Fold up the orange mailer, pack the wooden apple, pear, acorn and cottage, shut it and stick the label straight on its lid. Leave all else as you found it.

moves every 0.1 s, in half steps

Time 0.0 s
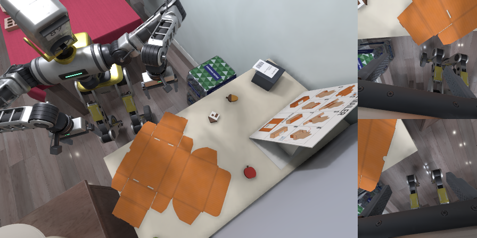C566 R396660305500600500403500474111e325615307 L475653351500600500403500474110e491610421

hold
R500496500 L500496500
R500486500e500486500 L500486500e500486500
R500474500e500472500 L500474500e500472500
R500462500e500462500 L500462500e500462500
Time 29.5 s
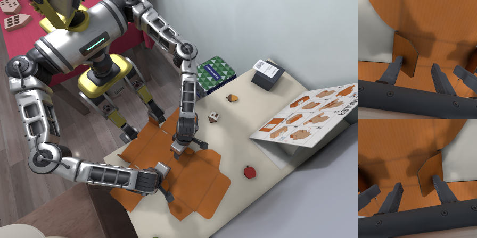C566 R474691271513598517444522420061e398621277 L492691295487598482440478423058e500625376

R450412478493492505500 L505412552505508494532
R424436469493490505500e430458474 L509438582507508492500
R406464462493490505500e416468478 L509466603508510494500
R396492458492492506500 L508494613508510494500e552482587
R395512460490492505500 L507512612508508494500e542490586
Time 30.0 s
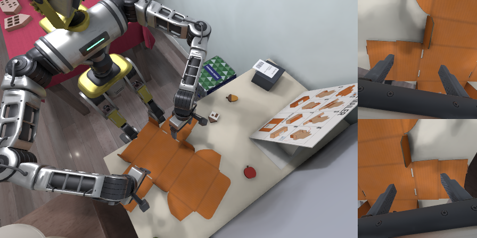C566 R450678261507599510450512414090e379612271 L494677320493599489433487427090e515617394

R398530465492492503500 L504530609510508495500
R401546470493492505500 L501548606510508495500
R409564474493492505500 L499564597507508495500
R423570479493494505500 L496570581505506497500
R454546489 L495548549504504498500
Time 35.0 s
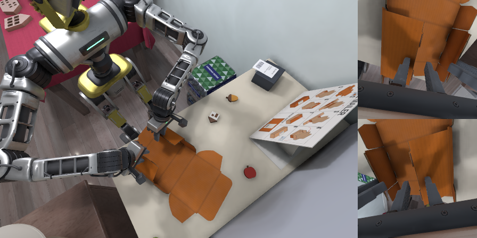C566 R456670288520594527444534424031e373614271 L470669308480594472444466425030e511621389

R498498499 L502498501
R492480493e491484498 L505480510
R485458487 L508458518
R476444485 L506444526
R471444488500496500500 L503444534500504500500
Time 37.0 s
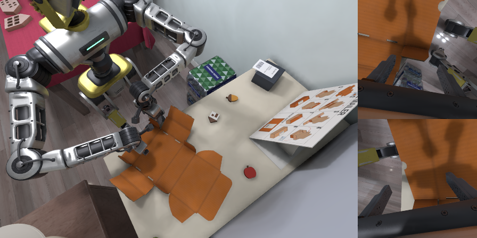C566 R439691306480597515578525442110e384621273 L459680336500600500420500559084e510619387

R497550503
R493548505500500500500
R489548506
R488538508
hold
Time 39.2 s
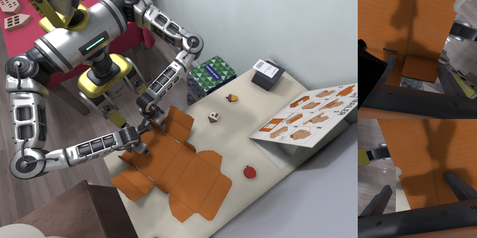C566 R439698306486599510579517442109e382625274 L462694333500600500419500559084e508625386

L520470486
L527468481
L534470476
L540472471
L546478468
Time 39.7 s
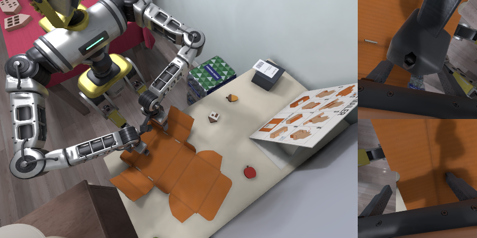C566 R439698306486599510579517442109e382625274 L466685329498600501420498559085e509620386

L547484467
L547494467
L546502468
L542508470
L538514474
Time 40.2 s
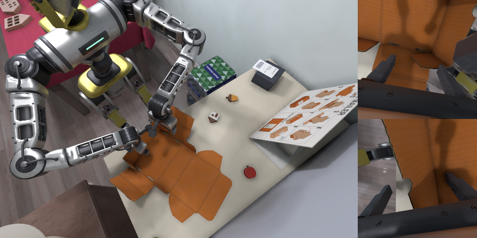C566 R439698306486599510579517442109e382625274 L476682322498600501419498559084e509618385

L532516478
R490526505 L527518481
R493500499e513494500 L526516482
R502476491 L526512482
R526472473 L518508489
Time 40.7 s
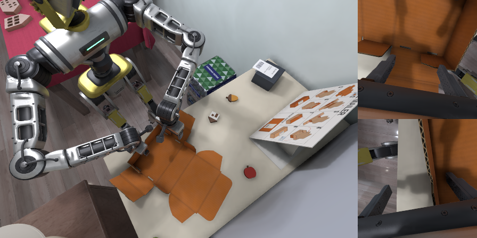C566 R439696305483598513579521442110e383623274 L483683317498600501419498559084e508619384

R550482461
R562496456 L503506500498500499500
R562502456
R544510467
R524520481 L507504495
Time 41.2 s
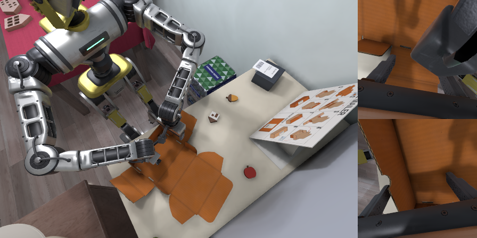C566 R453694295480597515578525443110e394623277 L484683317498600501419498559084e508619384

R505536494 L531488476
R495544503 L559474456e490476481
R492540503 L575480443
L583498437
L574508445
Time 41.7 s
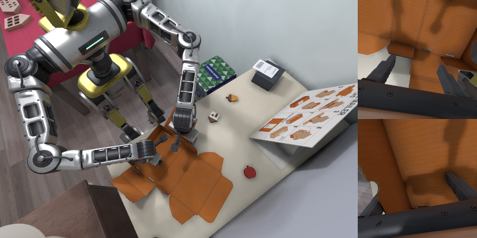C566 R454697294484598512579520442109e394625277 L499679306499600500419499559084e503616377

L540506469
L512504489
hold
hold
hold
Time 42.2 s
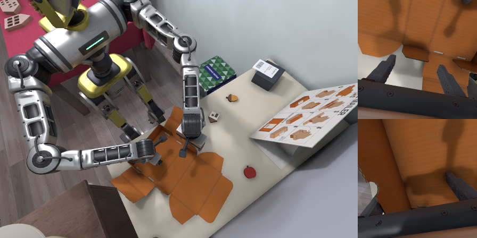C566 R454697294485598511579519442109e394625277 L503680303499600500419500559084e500616373

hold
L503506497
hold
L503506497
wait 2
L505542491500502500500
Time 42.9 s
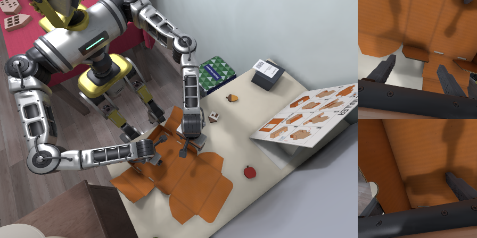C566 R454697294485598511579519442109e394625277 L503680303500600500419500559084e500616373

L508578488500504500500
L504578493
L498552499501502498500
L493528505
L488510508
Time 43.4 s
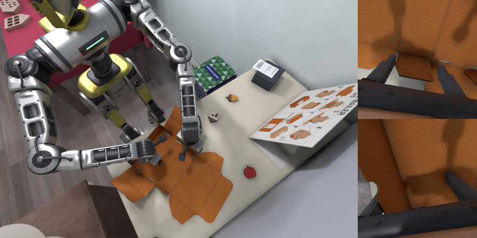C566 R454697294485598511579519442109e394625277 L503694302500600500421500561084e496624371

L489492509
L488482508e519484514
L481474510e521480515
L476472516e523482517
L469474521e523486520
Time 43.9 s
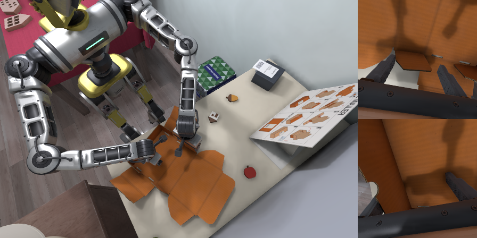C566 R454697294485598511579519442109e394625277 L500687305502600499420503561085e501620376

L463478524e522488524
L460484529e518494518
L457490532e517494520
L457498532
L461506530
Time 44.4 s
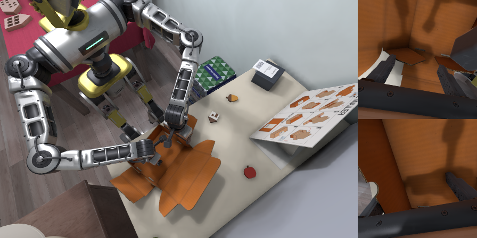C566 R454697294485598511579519442109e394625277 L490681312502600498421503561084e507617381

L464512527
L467516527
L470518522
L480520517
L488522511
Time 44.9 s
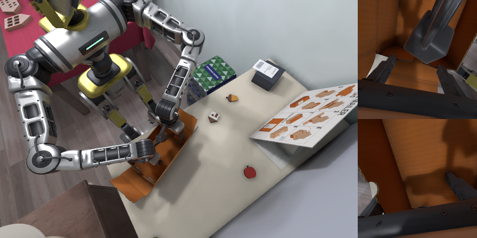C566 R454697294485598511579519442109e394625277 L484682317502600499421502561083e508618384

L495524506505500504477
R492532503 L495526503
R492528503 L497524503
R492508503 L504520498502500501500
R492482503e507486498
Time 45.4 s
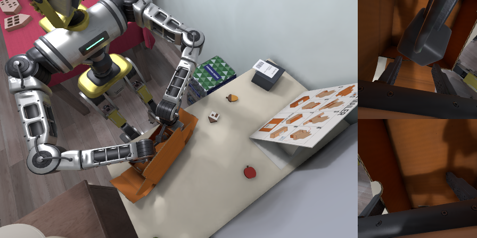C566 R454697294484598512579520442111e394625277 L483683318499600500421499561060e508618384

R493450502
R497426500
R498418496500510503500
R497420492497524500460
R488430474494544500460
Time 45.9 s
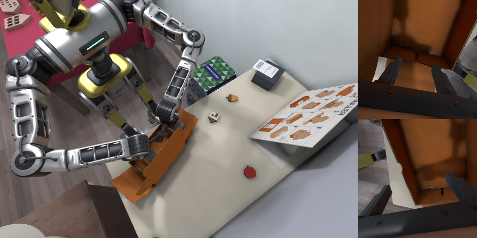C566 R452677294483598514571522433096e392616274 L483683318500600500421500561060e508618384

R480442453492560501460
R474456438490570499460e446470486
R469468431489574498460e437474488
R468476427487578500460e441480492
R467478424487580500478
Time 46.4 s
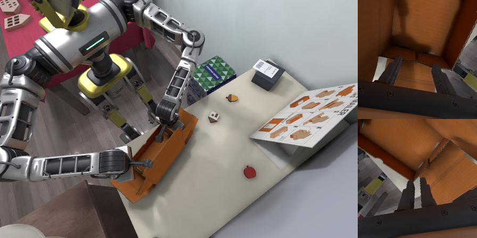C566 R444666276494599511512512401006e377609271 L483683318500600500421500561060e508618384

R469482423486578498500
R469492423486576498500
R470502421489572498500
R471512420490566499500
R475526425492550501500
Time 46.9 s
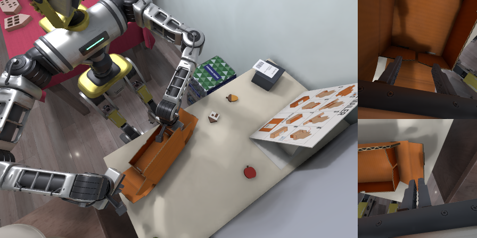C566 R436665256500600502449502414006e366608271 L483683318500600500421500561060e508618384

R478542434494534500500
R487560454497516500500e496510502
R494570476
R499548492498500499500
R500520497
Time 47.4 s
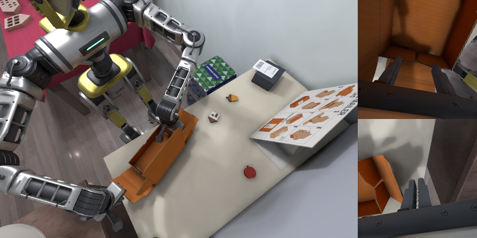C566 R433678248500600500440500420006e366612271 L483683318500600500421500561060e508618384

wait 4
R503504497
hold
hold
hold
R508498507502500501500
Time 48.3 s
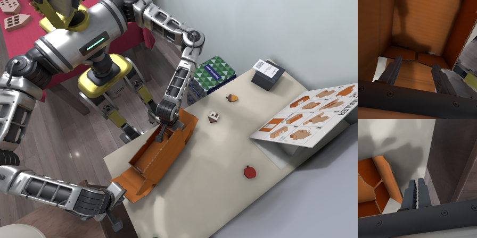C566 R433678248500600500440500420006e366612271 L483683317500600500421500561060e508618384

R514494517
R519484524
R522476527500502500513
R525476527
R526482528502500501517
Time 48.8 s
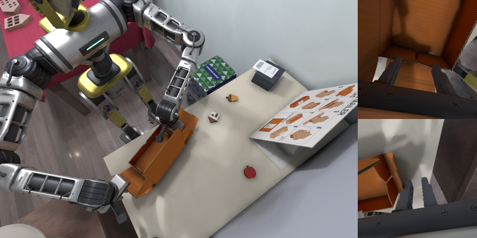C566 R437673254500600500439500421019e368611271 L483683317500600500421500561060e508618384

R525488527
R523494528500500500514
R525500529500500500500
R526504531500500500507
R528510532
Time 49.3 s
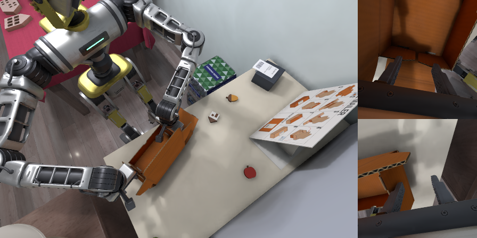C566 R444671262500600500439500421055e373610271 L483683317500600500421500561060e508618384

R528514532
R525516529
R522518527
R520524525
R522528524
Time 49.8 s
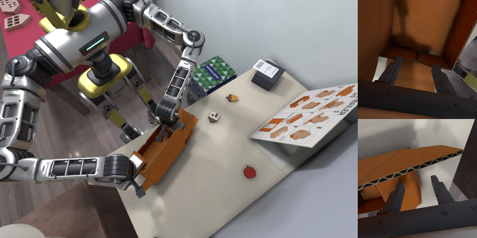C566 R450675270500600500439500421054e378613271 L483683317500600500421500561060e508618384

R520534523e523510504
R517542520e520510504
R512550513
R506554505
R503554500
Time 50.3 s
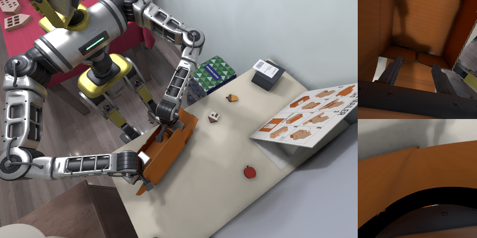C566 R453685274500600500439500421055e383617272 L483683317500600500421500561060e508618384

R501552498
R498550496
R495550493502500501489
R497542495
R498532496499500502481
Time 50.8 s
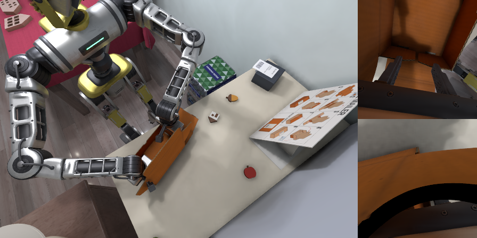C566 R453698274500600501439501421044e384623274 L483683317500600500421500561060e508618384

R500520497
R501516498
hold
hold
L503502500
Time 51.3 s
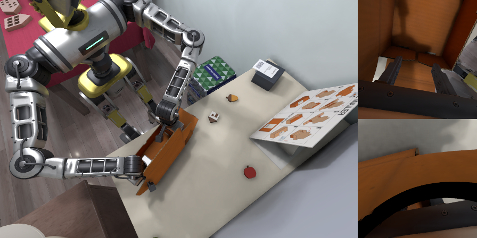C566 R453699274500600500439500421033e384623274 L483683317500600500421500561060e508618384

L503482500500496500460
L506458502500486500460
L506444505500472500460
L514446517500454500488e517468517
L525452529500442500500
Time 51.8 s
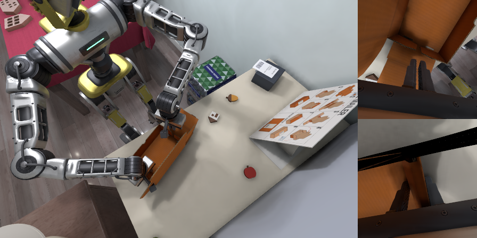C566 R453700274500600500439500421033e384624274 L485672320500600500408500538006e511613386

R500504500500500500500 L534464540502434501500
L537478545502428501500
L539486550501424498500
L542492549501424498500
L545496549500426500500e521494558
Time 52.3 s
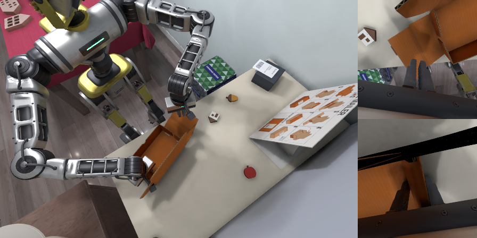C566 R453700274500600500439500421033e384624274 L496667333500600500404500472006e518611400

L546502548500426500500e518492555
L546510545502430501500e514502551
L541520541502436501500
L532538533500448500500
L521554521500462500500
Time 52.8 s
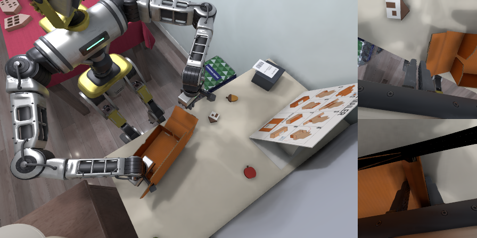C566 R453700274500600500439500421033e384624274 L506672344500600500435500424006e521612413

L511564509500480500500
L504562501
L500540500
hold
hold
hold
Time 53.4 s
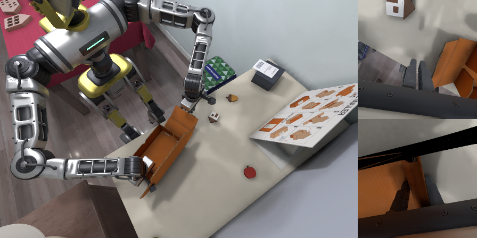C566 R453700274500600500439500421033e384624274 L507682344500600500439500421006e521618414

hold
hold
L499498502
hold
L500498500
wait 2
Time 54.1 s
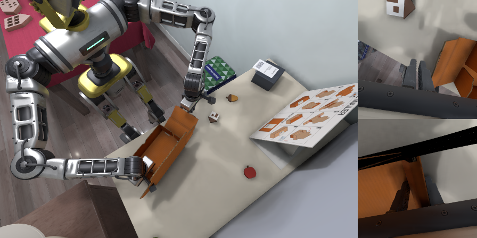C566 R453700274500600500439500421033e384624274 L507682345500600500439500421006e521618415

L478484473
L459466449
L462462449501500498500e490482444
L472470462501500498512e491482455
L476476469500500500500e492488467
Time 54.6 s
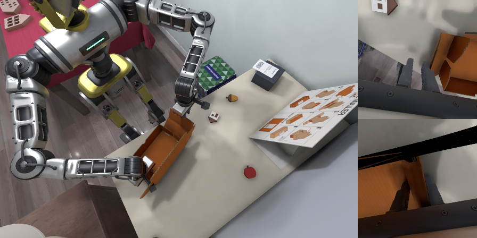C566 R453700274500600500439500421033e384624274 L499674334501600500439501421018e519615404

L478480470499500502516e491492468
L478486470
L478492470500500500514
L476498469
L476504466500500500506
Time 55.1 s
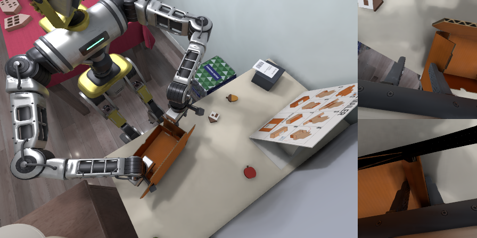C566 R453700274500600500439500421033e384623274 L493671327500600500439500421048e516614395

L475510465
L473512467
L476514469
L479518472
L481522476
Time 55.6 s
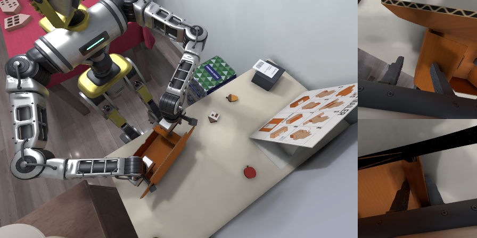C566 R453700274500600500439500421033e384623274 L486674318500600500439500421054e511616386

L481528476
L484536478
L487542481
L490546487
L495552493e490518494
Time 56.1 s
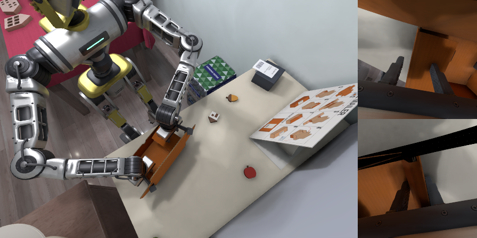C566 R453700274500600500439500421033e384623274 L483683313500600500439500421054e506620381

L497554497
L500552500
L502550504
L505548507500500500489
L503540505
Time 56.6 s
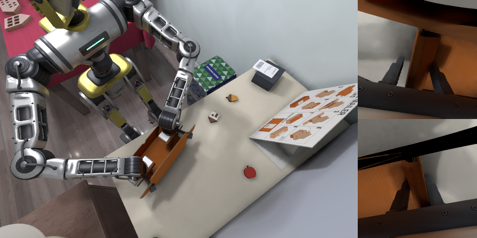C566 R453700274500600500439500421033e384624274 L482697314500600500439500421043e504626381

R498504499 L505530504501500498479
R494500495 L506514505
R489496491498502499500 L512506513500500497500
R486494485492502491500 L517504517495500488500
R484494481482502482500 L518502518488498477500
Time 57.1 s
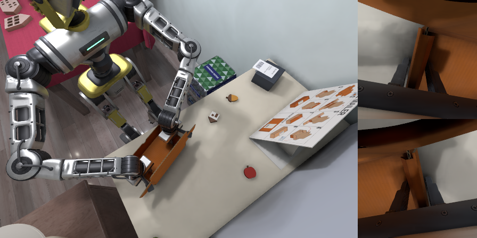C566 R452700274506600498439502421034e381623274 L483699314504600495438498421034e505628383

R481494476476502476500 L522502524484498470500
R479494472474502475500e439488495 L525500527482498469500e522486524
R478494468475502473500 L528500529483498467500
R476494466476502476500 L528498529485498469500
R475494465477502480500 L526498531487498473500
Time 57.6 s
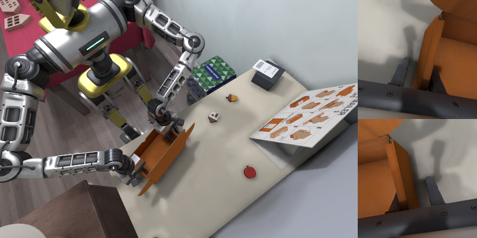C566 R449698270530593480440502420035e367622273 L485697318528593475438497422034e509626388

R478494465479502482500 L528502529490498475500
R476500466485502487507 L527508526494496482500
R475510465489502491500 L529516528499496486500
R478522465490502494500 L530526526500496487500
R478530465491502495500 L530536526501496490504
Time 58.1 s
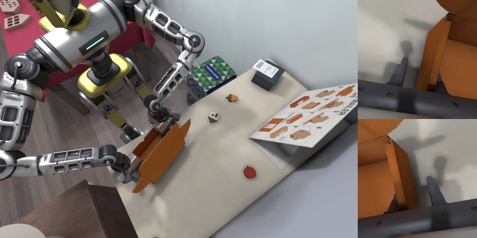C566 R449696270539588473440502420037e361623274 L486696319536588469438497422037e510626389

R475538468 L527542526
R474540472 L525544527
R476538476 L519542524
R476538482491502498500 L516540522
R477536483 L513538522
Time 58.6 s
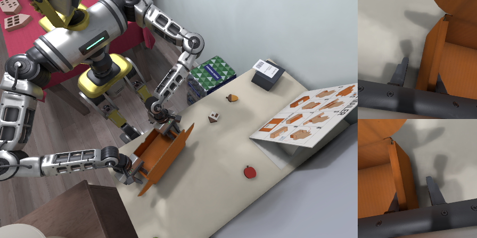C566 R450698269538589474439503420036e363624274 L487698318535588468438497421035e509627389

hold
hold
R478518489491502498500 L510520519505498491500e500502500
R479504490493502499500 L508506518e501496498
R475500483494500500500 L513502525505498494500e506492505
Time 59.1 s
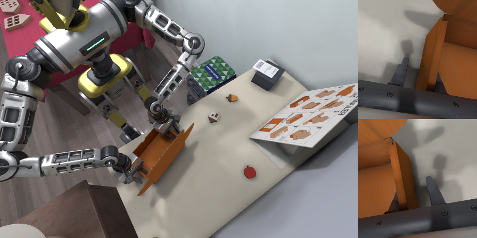C566 R450698270538588473439502421036e362624274 L486698318536588469438498422035e509627389

R472496471496502502500 L522498530505496497500
R473498464497502503500 L531500529
R473502458 L533506529
R473512461497500497500 L532516527500498497500
R472518462495500496500 L530524526497498495500
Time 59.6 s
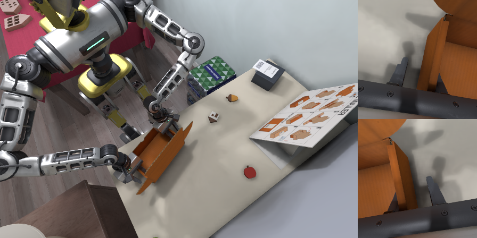C566 R449697270538588472439501421037e361624274 L486697320538588470438500421037e509626389

R472526462 L529528525
R473534464497500497500 L529536522
R476534469e482502503 L526536519
R478532473 L523534517
L521532515
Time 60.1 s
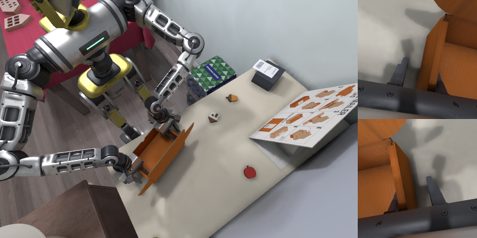C566 R450698270538589473439501420037e363623274 L486698319535589470438498421036e509627389

hold
R477528475
hold
R478526476 L520526517
R480514480493502496500 L516516512
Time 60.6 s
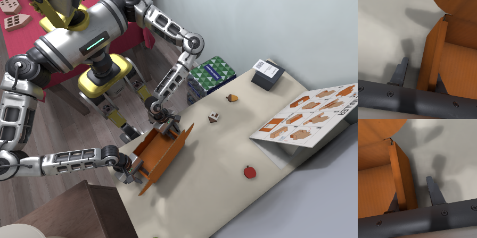C566 R449698270538589473440501420037e363623274 L486698319536589470438498421036e509627389

R485502484494502498500 L513502506501498493500
R480496480498502499500 L518496513501498496500
R475494471500502500500 L524494521501496498500
R476496463499502502500 L527498526
R473502461 L531506529
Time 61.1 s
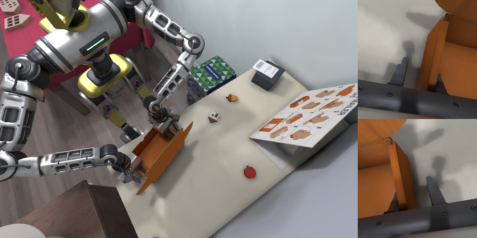C566 R449697270538588472439501421037e362623274 L486697319537588471438500421036e509627389

R471512460496502499500 L532516527500498497500
R471518460495502496500 L532522525497498495500
R473524461495500496500 L530528523e510504522
R476534463 L529534522500498494500
R478536468 L527536518
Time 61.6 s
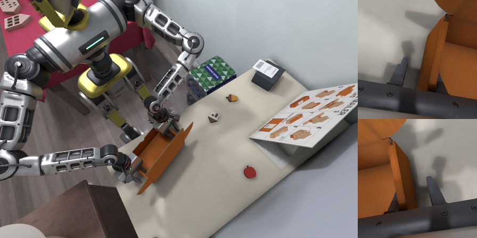C566 R449698270538588472439501421037e362624274 L486698319537588470438498421037e509627389

R479534472 L523534517
L521532515
R478530473
hold
hold
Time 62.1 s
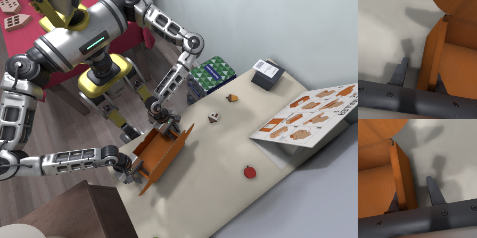C566 R449699270538589473440501420037e363624274 L486698319535589470438498422036e509627389

R483514483497502500500 L513514509502498494500
R491500489500502506500 L511500499506498500500
R498496493505508507500 L523496491507502504500
R508494491505514507500 L541496483506508505500
R514496493508518509500 L555498479509514508500
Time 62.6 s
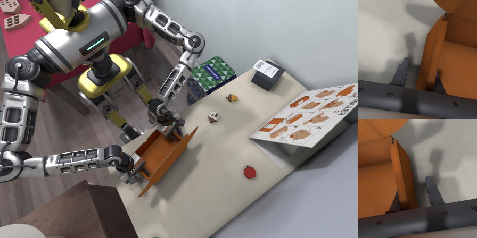C566 R451698270530592474434500424034e366624273 L490698316530591473433500425033e510626389

R517496493509520511500 L562500474511518509500
R518498494511522509500 L564500471511520509500e504482498
R521498497511524509500 L567500471512520508500e499484492
R522498495511524509500 L569502469512520508500e493492483
R521500497511522509500 L564504471512518508500e487498478
